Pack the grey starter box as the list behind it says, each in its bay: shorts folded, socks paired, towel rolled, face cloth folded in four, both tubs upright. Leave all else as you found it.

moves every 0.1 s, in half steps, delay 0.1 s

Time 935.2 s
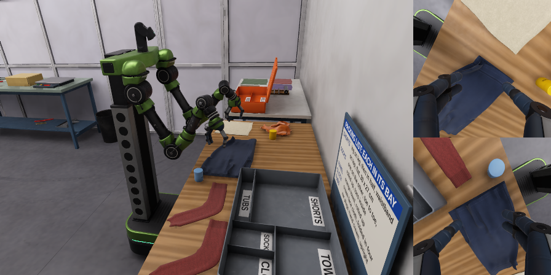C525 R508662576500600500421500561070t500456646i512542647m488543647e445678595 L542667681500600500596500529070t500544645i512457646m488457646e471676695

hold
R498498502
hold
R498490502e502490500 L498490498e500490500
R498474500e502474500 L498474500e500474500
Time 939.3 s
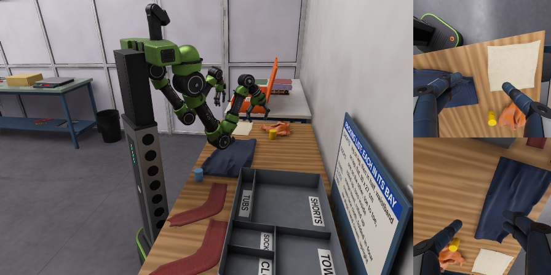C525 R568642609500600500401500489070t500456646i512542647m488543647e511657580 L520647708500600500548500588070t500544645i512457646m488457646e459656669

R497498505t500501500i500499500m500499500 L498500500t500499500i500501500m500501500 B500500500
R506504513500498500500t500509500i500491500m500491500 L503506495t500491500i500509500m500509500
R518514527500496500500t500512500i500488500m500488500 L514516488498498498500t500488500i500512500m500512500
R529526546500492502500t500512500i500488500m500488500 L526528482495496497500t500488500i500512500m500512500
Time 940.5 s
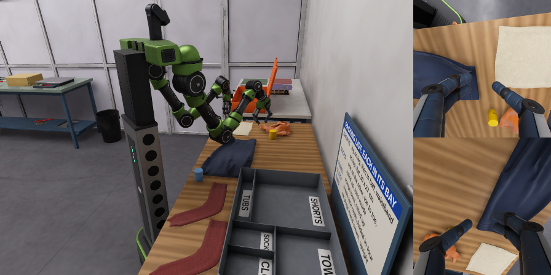C525 R581661641495600502403496474034t500475644i512526646m488526646e513653589 L534666697505600492540505592038t500528645i512473647m488473647e456659663

R503574599507488505500t500496501 L534562456493492495500
R497576596507488505500 L529564455493492495500
R488576593509488507500 L527562455493492495500
R483572586509490507500 L524558458495492495500
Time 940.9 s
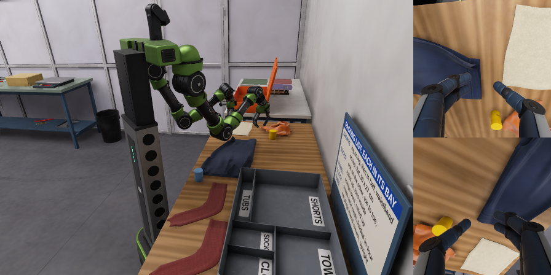C525 R582674659491599504406493467039t500471645i512528646m488528646e514650595 L540677689508599488535508593040t500529646i512472647m488472647e455660660

R480566576507492507500 L520552460495492495500
R481554560507494505500 L513544468495494497500
R484540543507496505500 L508532474
R490524524 L504518485498498498500
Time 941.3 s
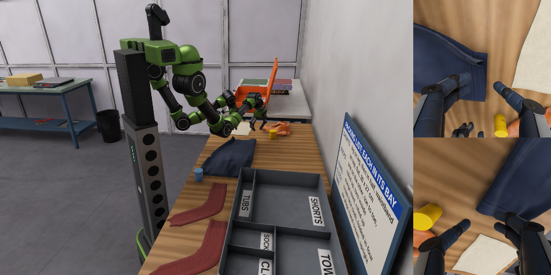C525 R579686672486599508408490462040t500471645i512528646m488528646e514648599 L544686683511598486531510594040t500529646i512472647m488472647e453660657

hold
hold
hold
R498508498 L500506498
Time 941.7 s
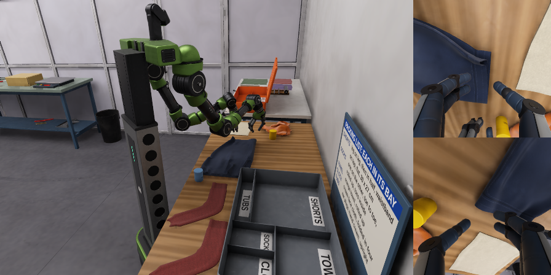C525 R578688674485598509408490462040t500471645i512528646m488528646e514648599 L545688681512598485531511595040t500529646i512472647m488472647e453661657

R497518496498500500500 L500518498498500500500
R497532494498500502500 L500532498496500501500
R497544492499500504500 L500544498496500501500
R495554491499500506500 L501554496494500501500
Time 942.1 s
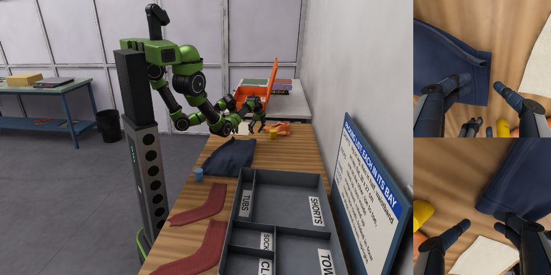C525 R578693674484598508408488462040t500471645i512528646m488528646e514649598 L545693681511598484531512594040t500529646i512472647m488472647e452661657

R494558489497500507500 L501560496494500503500
R494558489 L501558496494500501500
R496552490499500504500 L501552496496500501500
R497542492 L499542496496500501500
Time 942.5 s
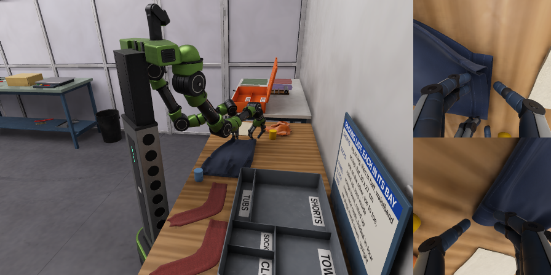C525 R577703672480598507409484462040t500471645i512528646m488528646e514649597 L546704681510597480531516594040t500529646i512472647m488472647e451661657

R497530494498500502500 L500530498
R497518496 L500518498498500500500
hold
hold
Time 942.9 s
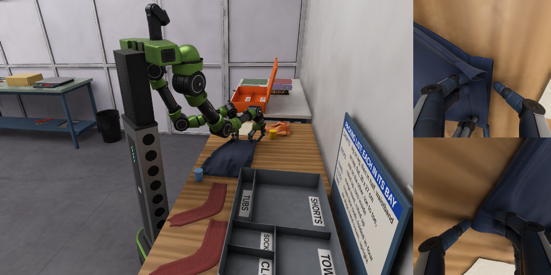C525 R577707672479598506409483462039t500471645i512528646m488528646e514649597 L546707681510597479531517594039t500528645i512472647m488472647e451661658

hold
R500504500497500509500 L500504498492500503500
R500502500494500515500 L500504498485500504500t500502501
hold
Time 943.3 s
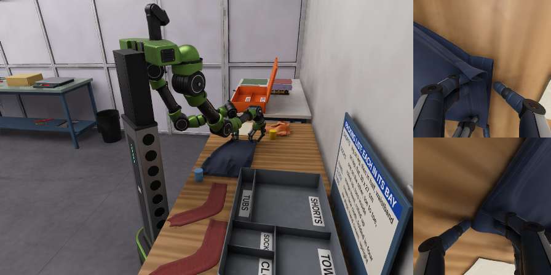C525 R577707672476597505410480462039t500472645i512528646m488528646e516647599 L546707681509597476530520593039t500528645i512472647m488472647e452661658

Rt500499501
hold
Rt500498501
Lt500503501
R496506499500500500500t500503500i500496500m500496500 Lt500497501i500505500m500505500
R491508497504500489500t500504500 L496508490512500498500t500496500
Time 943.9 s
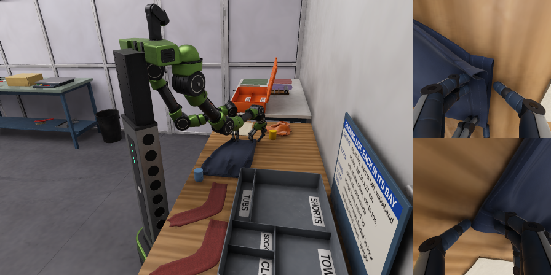C525 R577707672474596504410477462039t500472645i512528646m488528646e517646600 L546707681509596474530523593039t500528645i512472647m488472647e453661659

R487508494509500478500t500504500i500496500m500496500 L496510486523500492500i500505500m500505500
R485506492509498480500t500504500i500496500m500496500 L493508483521502493500t500495500i500505500m500505500
R487504492t500504500i500496500m500496500 L494506487t500496500i500505500m500505500
R491502495502500498500t500504500i500496500m500496500 L496504490502500500500t500496500i500505500m500505500
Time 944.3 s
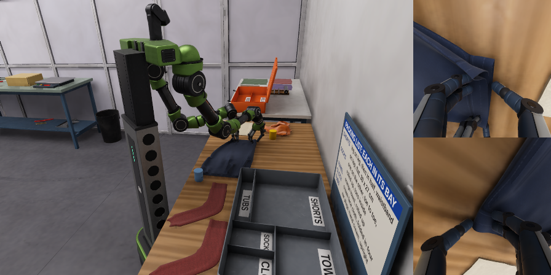C525 R576708671484598508409489461029t500476645i512523646m488523646e511652595 L546707679512598484531511594028t500524645i512479646m488478647e449662656

R493502497t500504500i500496500m500496500 L497506494498500502500t500495500i500504500m500505500
R493502497498500502500t500504501i500497501m500496501 L495504495i500504501m500505500
R493502497t500504501i500497501m500496501 L495504495498500500500t500495500m500505500
R493502497498500502500t500505500i500497501m500496500 L495504493498500500500t500495500i500503501m500505500
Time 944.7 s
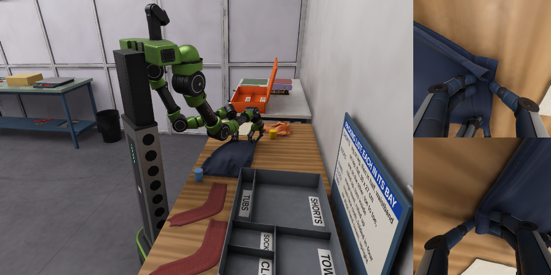C525 R575708671484598508409488461021t500480646i512519646m488519647e511652595 L545708678511598484531512594019t500520646i512483646m488484647e449662656

R491504495498500502500t500506500i500496501m500494500 L495506493t500495500i500504501m500506500
Rt500506499i500496500m500494499 L495506493498500500500t500494500i500504501m500506500
R491504497498500502500t500506500i500496501m500494500 Lt500494499i500504500m500506499
R493504497t500506500i500496501m500494500 L495508493496500503500t500493499i500505500m500507499
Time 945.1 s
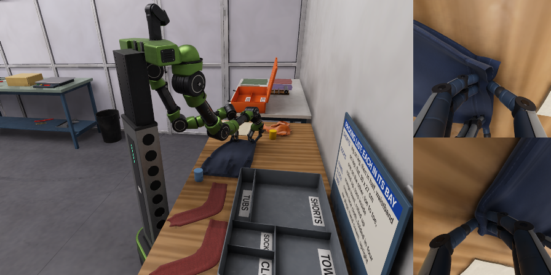C525 R574708670483598507409487461010t500486646i512514646m488513647e510652595 L545707677511598482531513594011t500516646i512487646m488488648e449662656

R493504495501500504500t500505500i500496500m500495500 L495508493t500498499i500505500m500507499
R493504495t500506500i500495500m500494500 Lm500507499
R493506495498500502500t500506499i500495500m500493499 L495508495498500500500i500499500m500507499
R493506497t500502499m500493499 Lm500507499
